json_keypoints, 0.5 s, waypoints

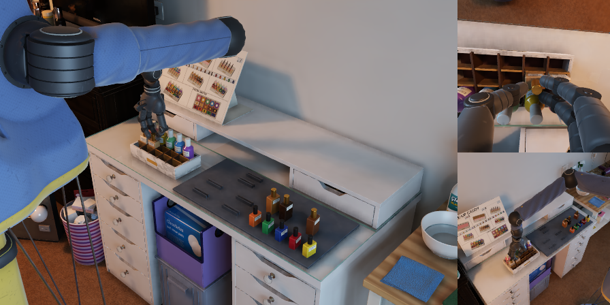R 747 137 114, 2 7 -100, 17 98 7, 17, tips 0 -20 176, 15 19 178, -15 19 178. Base. Camera -639 -1132 1136, 71 48 -51, 55 -83 -1
{"arm": {"points": [744.8, 129.0, 234.1, 743.4, 118.6, 113.1, 749.9, 155.1, 115.6], "thumb": [0.0, -20.5, 176.4], "index": [15.2, 19.0, 178.2], "middle": [-15.2, 19.4, 178.1]}, "base": [0.0, 0.0, 0.000]}

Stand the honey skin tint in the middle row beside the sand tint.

{"arm": {"points": [729.6, 81.9, 294.1, 729.4, 71.4, 173.2, 730.3, 108.1, 175.6], "thumb": [0.0, -20.7, 176.5], "index": [15.2, 19.1, 178.3], "middle": [-15.2, 19.3, 178.0]}, "base": [0.0, 0.4, 0.000]}
